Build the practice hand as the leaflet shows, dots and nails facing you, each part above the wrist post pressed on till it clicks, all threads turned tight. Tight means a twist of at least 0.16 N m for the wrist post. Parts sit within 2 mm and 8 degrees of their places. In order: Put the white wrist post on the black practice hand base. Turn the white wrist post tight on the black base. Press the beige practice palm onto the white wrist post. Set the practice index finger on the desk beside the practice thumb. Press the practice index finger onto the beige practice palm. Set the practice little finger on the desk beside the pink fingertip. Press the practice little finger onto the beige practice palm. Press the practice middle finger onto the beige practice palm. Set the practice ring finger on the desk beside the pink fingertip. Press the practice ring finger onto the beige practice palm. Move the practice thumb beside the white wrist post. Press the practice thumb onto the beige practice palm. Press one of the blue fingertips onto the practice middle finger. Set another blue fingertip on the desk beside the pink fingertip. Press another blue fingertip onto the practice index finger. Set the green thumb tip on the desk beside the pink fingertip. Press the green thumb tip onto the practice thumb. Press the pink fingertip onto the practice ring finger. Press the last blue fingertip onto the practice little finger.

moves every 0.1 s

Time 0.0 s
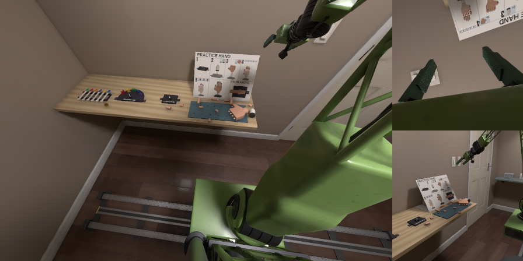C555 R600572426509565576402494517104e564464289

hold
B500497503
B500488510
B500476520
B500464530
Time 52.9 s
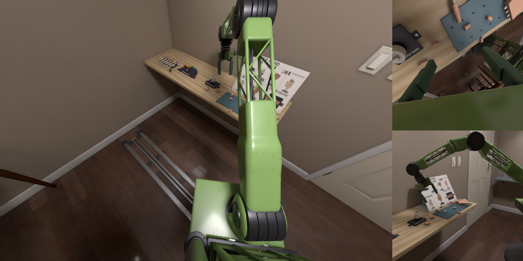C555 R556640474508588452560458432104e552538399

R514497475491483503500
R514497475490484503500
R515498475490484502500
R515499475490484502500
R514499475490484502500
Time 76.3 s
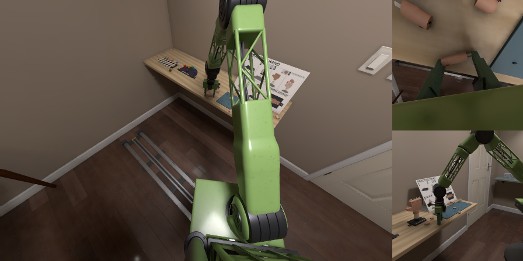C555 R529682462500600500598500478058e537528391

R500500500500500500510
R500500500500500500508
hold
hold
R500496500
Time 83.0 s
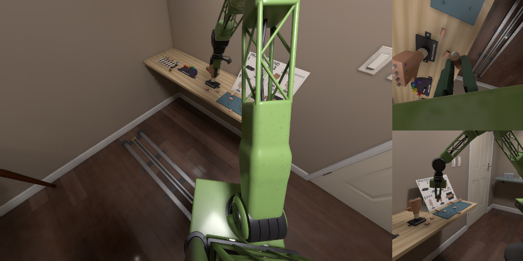C555 R536638466504600504486504401017e542506371

R517473516499499484500
R513479515499499486500
R508489509499499491500
R503497504
hold
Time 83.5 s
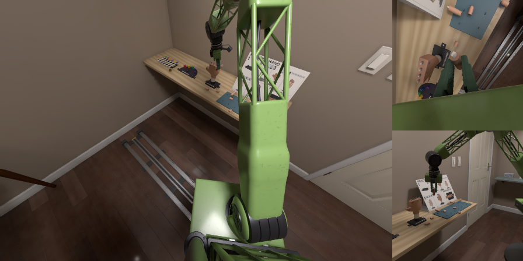C555 R542628471523597502489505401017e539507372

R500500500
hold
hold
B500500505
B500500517
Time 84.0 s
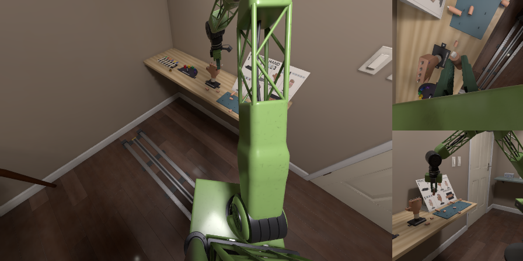C555 R542628471523597502489505401017e539507372

B500500530
B500500532
B500500521
hold
hold
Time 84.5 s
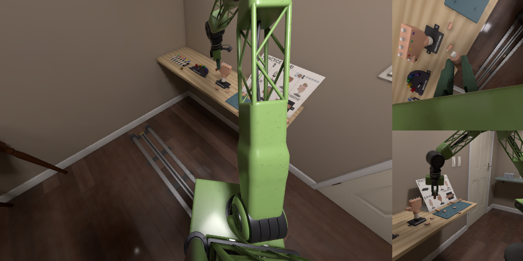C555 R542628471523597502489505401017e539507372

hold
hold
R500499500
R500494501500500498500
R501487502499500495500
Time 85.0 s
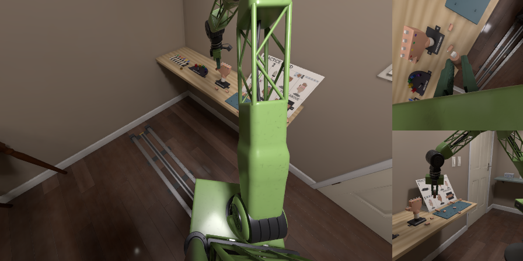C555 R542627472525597502489505401017e539507372

R503479508499499491500
R506475516499499487500
R510476527499498484500
R516481537498498482500
R519489544498498481500
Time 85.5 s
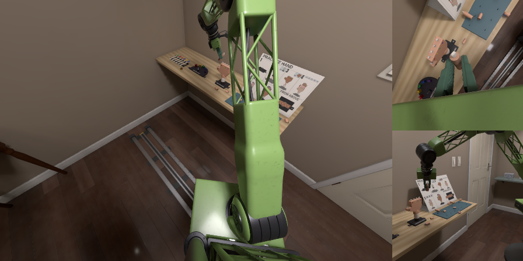C555 R548615485549587500493504400017e534513378

R519496546498498480500
R519504546498498479500
R518512544499498480500
R516522538499498481500
R513527530499498482500
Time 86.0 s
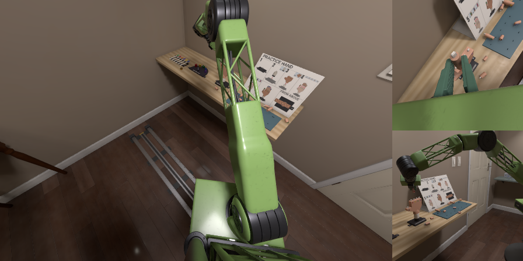C555 R556619506573568499497503400017e528540398

R508528519499498485500
R504522508499499489500
R501512502500499494500
hold
hold
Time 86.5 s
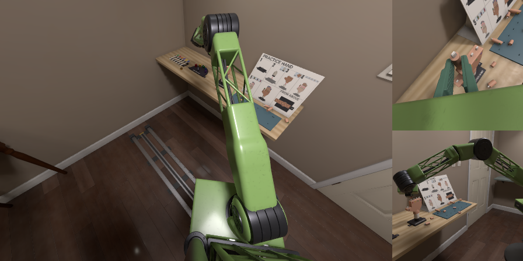C555 R559628511584555500499502400017e525552405

hold
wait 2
R500501500
R500503500
R500505500499501500500
R500505500
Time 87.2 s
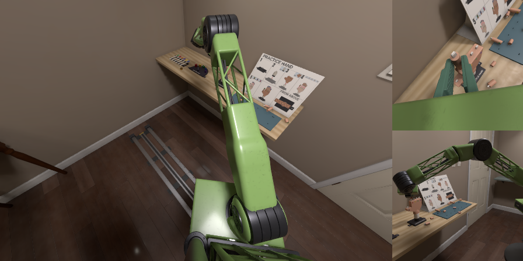C555 R559629511584555499498501400017e525553405

R500505500500500500500
R500504500
R500504500
R500505500
R500504500
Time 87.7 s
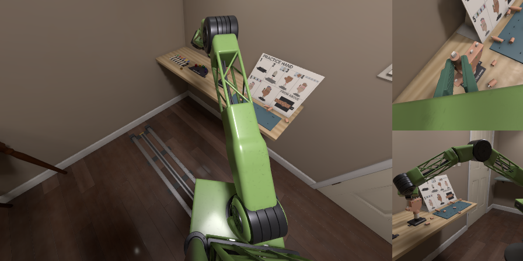C555 R559632511584555499499501400017e525554406

R500505500
R500505500
R500505500
R501507500
R501509500
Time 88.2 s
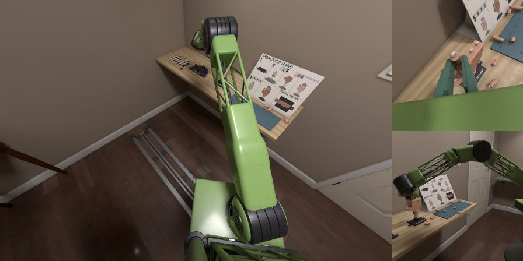C555 R559633511584554500499502400017e525555406

R500501501500500500500
R501500500500500501500
hold
hold
hold
hold
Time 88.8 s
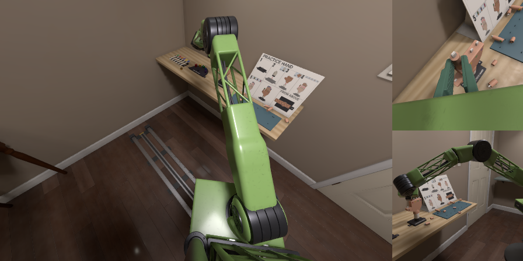C555 R559633511584555500499502400017e525554406

R500500500500500500510
R500501500500500500509
hold
R500500500
hold
R497497500
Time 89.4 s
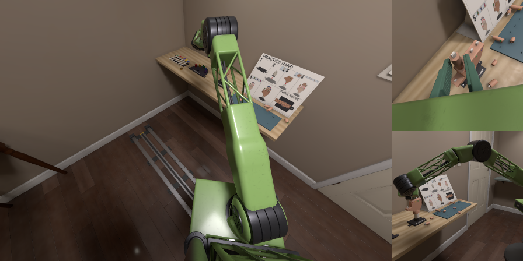C555 R559633511584555500499502400026e525554406

R493492500
R488485500498499501500
R484480500496497501500
R488476497493494501500
R496471492489491502497
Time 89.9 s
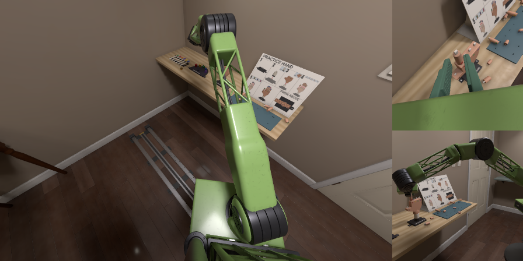C555 R553624510583556500504495400026e522551403

R507469486486489503500
R514473481486488503500
R521480478486489503500
R524484477486489503500
R525488477486489503500
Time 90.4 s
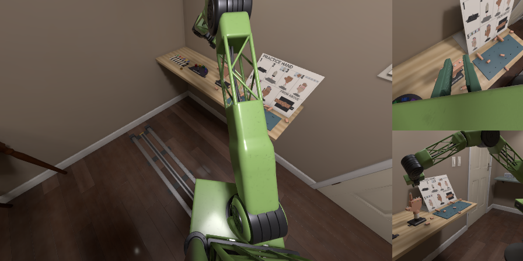C555 R561611500580560503525471408023e529532392

R526491476486489503500
R528495476486489503500
R528498475486489503500
R528500475486489503500
R527503476486488503500
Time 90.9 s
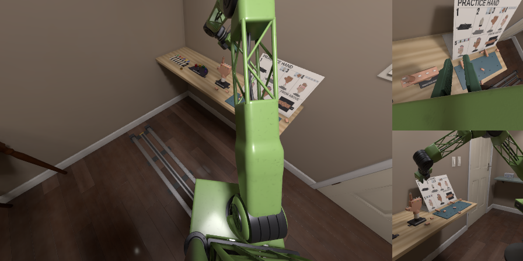C555 R576609487576565503546450426023e539517382

R527505476486488503500
R527506475486489503500
R526508475486489503500
R526510476486489503500
R525512476486489503500
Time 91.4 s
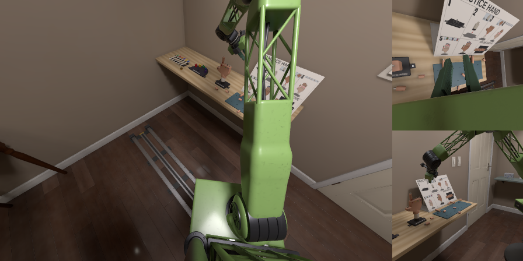C555 R590613474572570502562437454023e549508374

R526514477486489503500
R525514477486489503500
R524516476486489503500
R523518477486489503500
R524518478486489503500
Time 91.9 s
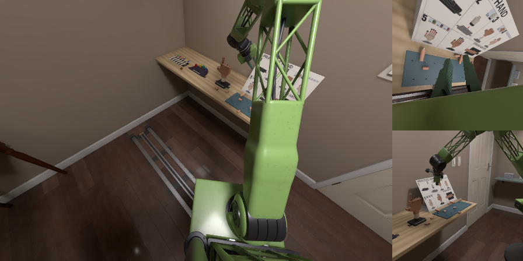C555 R603620462568573498572432482023e557505371

R523520479486488503500
R522521478485488503500
R521522479486489503500
R521523480486489503500
R520525481486489502500
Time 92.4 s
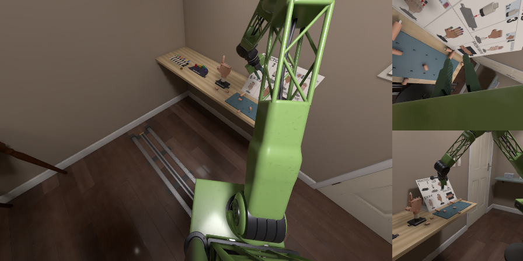C555 R615632450565576493575437517023e566506371

R519526482486489502500
R518527482486489503500
R517527482486489503500
R517529483486488503500
R516530485486488503500
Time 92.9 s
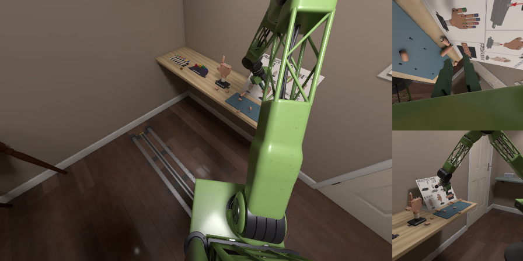C555 R626648439563576486570451552023e573511375

R515530486486489503500
R514531487486489503500
R513532489487489502500
R512530491488489502500
R510525493489491502500
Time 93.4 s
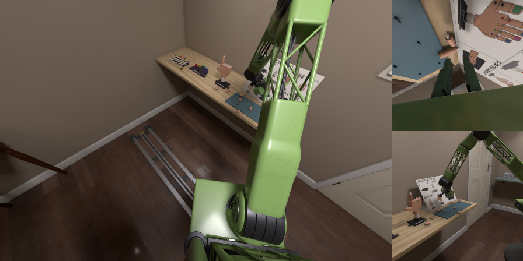C555 R634665433563575481558470576023e580521383

R508518495492494502500
R505511498496496501500
hold
R500501500499500500500
hold
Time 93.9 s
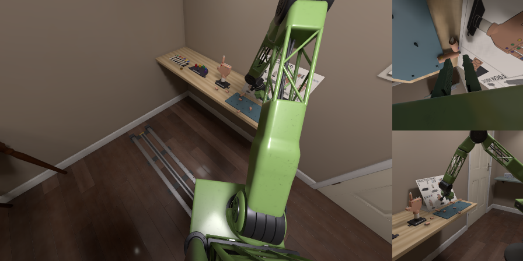C555 R636670432563574478554478581023e583525386

hold
R500501500
R502510500501500500500
R505518499501500501500
R507519499501499501500
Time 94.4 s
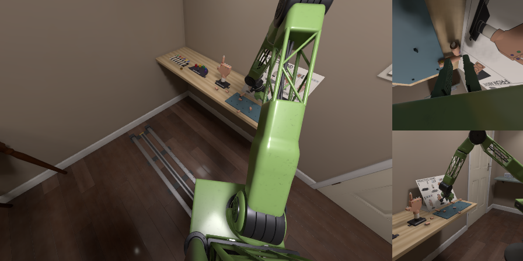C555 R637675431563575479554478581023e584528388

R506515499
R504510498
R503507499
hold
hold
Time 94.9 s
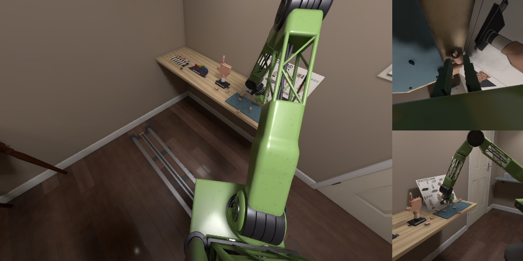C555 R639680431563575480553477581023e586531390

R500499500500500500477
hold
hold
hold
hold
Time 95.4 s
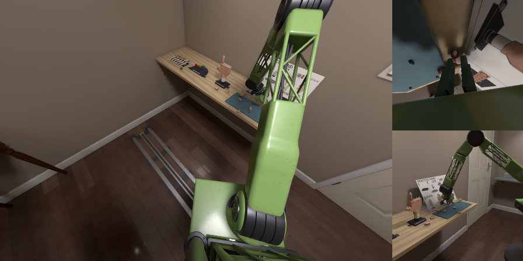C555 R639680431563575480553477581014e586531390

hold
hold
hold
R500493500
R500485500
R498475501501499500500
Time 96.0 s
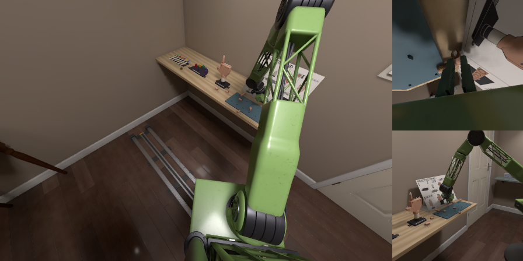C555 R639676431563575480553477581013e586528388

R494469503501497499500
R481466508501493498500
R468469514501490498500
R458477518500488498500
R454485520500487498500
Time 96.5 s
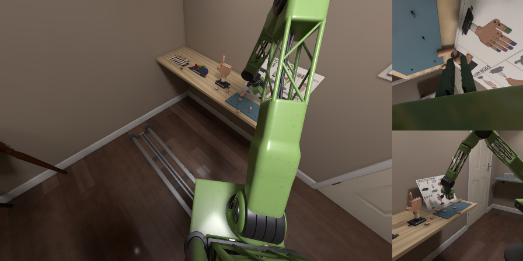C555 R626661437567574491541474588013e574517381

R452493521499487499500
R451495522499487500500
R450498522500486501500
R450500522500486501500
R450502522500487501500
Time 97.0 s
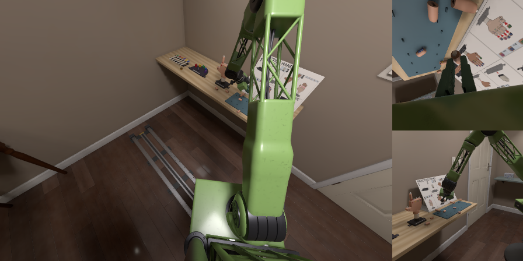C555 R599658449568573507517475595013e555515381

R450504522501489501500
R450505522502491501500
R451509521501492501500
R452515520500493501500
R456521519500494501500
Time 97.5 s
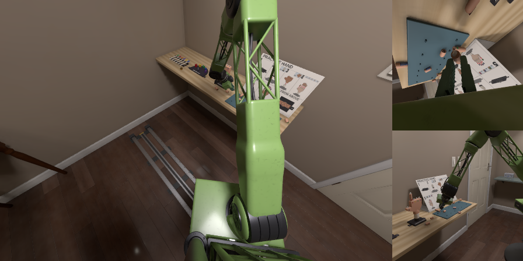C555 R572663460564574519501474597013e539520384

R466530515499495500500
R478537510498497500500
R489534505498498500500
R496525501
R499513500
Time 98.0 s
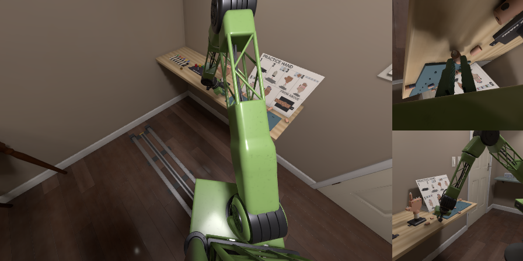C555 R561679465564574520496477597013e531532394

hold
hold
R501501500500500500512
hold
hold
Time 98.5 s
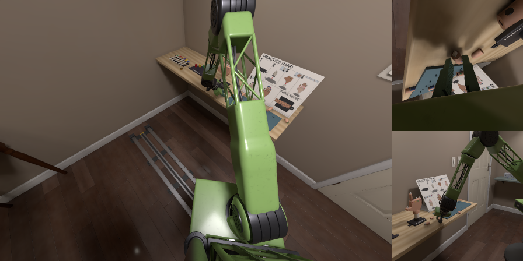C555 R562680465563575521496477597026e531533394

hold
R498496499
R496491499
R494487498498500500500
R493486499495500500500
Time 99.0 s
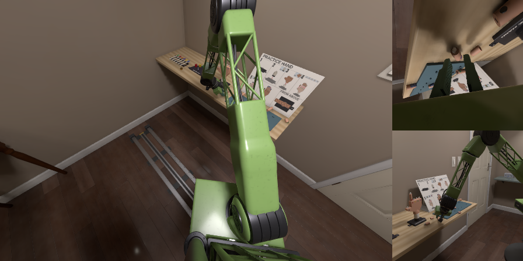C555 R560677464563575520495478597026e530531392

R494488499492501499504
R496493500488501499500
R497498501487500499500
R498498501489500500500
R498498500493500500500
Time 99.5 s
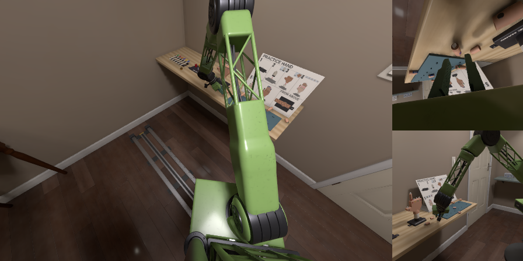C555 R558673464564577505496497600030e529532393

R499499500497500500500
hold
hold
hold
R505509501500499500500
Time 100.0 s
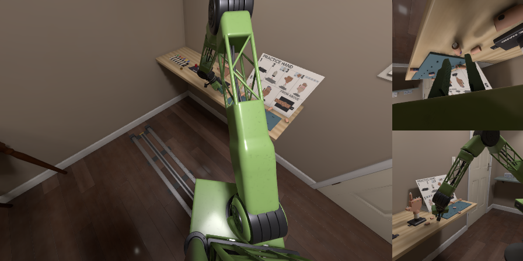C555 R557673465564577503496500600030e529533393

R509518501
R509521501500499500500
R507516501
R504510501
R502506500
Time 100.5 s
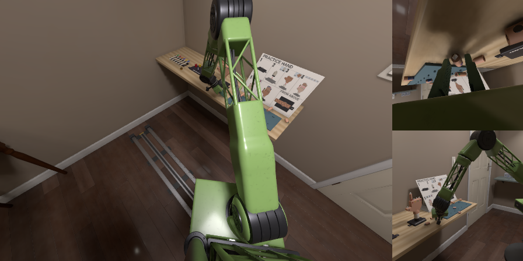C555 R561681465564577504494500600030e531538397

hold
R501501500
R500500500500500500470
R500500500
hold
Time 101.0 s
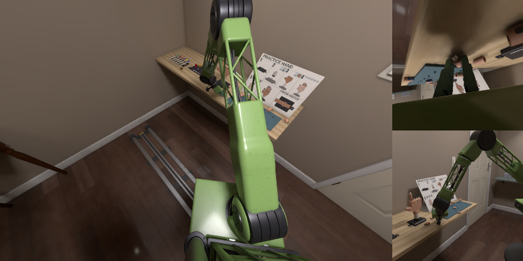C555 R561682465564577504494500600018e531538398

hold
hold
hold
hold
hold
R500493500
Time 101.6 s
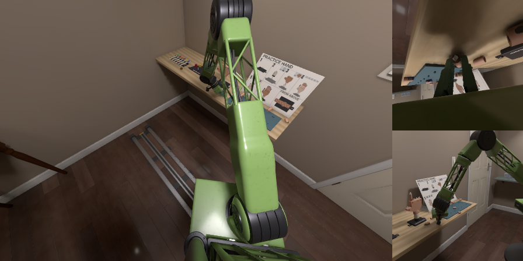C555 R562682465564577504494500600017e531538398

R500486500
R500482500503503500500
R500482500506506500500
R500481500508510499500
R500481499510513499500
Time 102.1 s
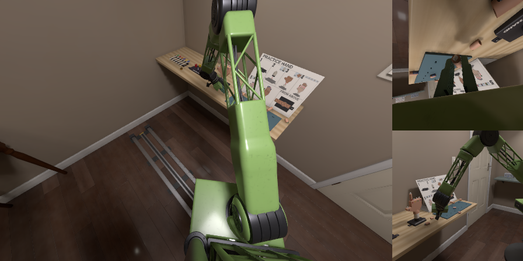C555 R562672465565576504506490599017e531532394

R500482499512514499500
R500481498513514499500
R500481498512514499500
R500481497512514499500
R501481497512514499500
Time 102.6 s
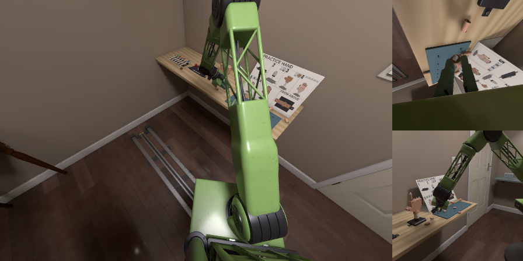C555 R562661464567574504531467589017e531526389

R501481497512514499500
R501482497512514499500
R500481497512513499500
R501481497512513499500
R502482497512514500500
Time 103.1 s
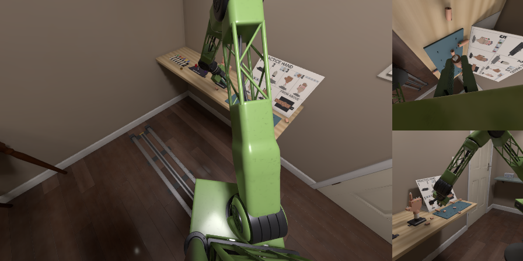C555 R562651462569572503551448569017e531520384

R502483498513514500500
R501482499513513499500
R501481500513513499500
R502482500512513499500
R502483501512513499500
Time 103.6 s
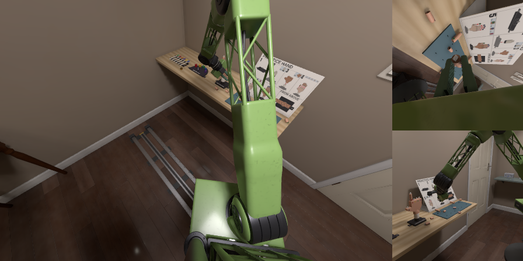C555 R563641462571571503564434539017e532515380

R501483502513513499500
R502482503514513500500
R502483505514512500500
R502484506513512500500
R502485507513513499500
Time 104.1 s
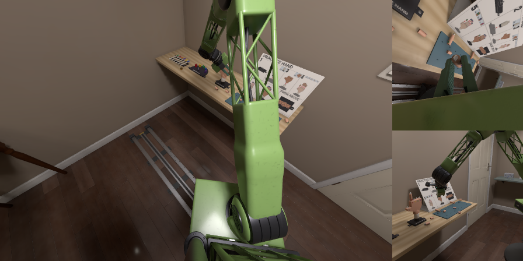C555 R564632464572570503569428505017e532512376

R503485507513513499500
R503486509514512500500
R503486510514512500500
R502487511513512500500
R502489512513512500500
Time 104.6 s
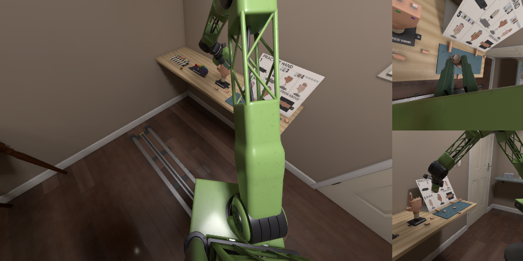C555 R565625469573568504566431471017e533511376

R503489513514512500500
R503490514514513500500
R502492514514513500500
R502494515514512500500
R503494516513512500500
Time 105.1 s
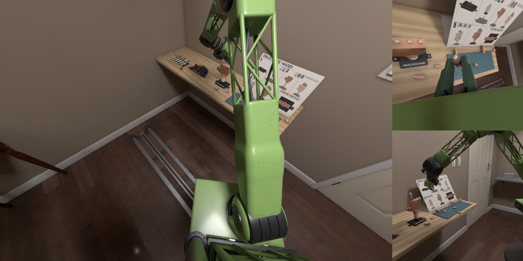C555 R567620477574568504555443439017e534514378

R503496516513512500500
R503498517514512500500
R503498517514512500500
R503500517513513500500
R502502517513513499500
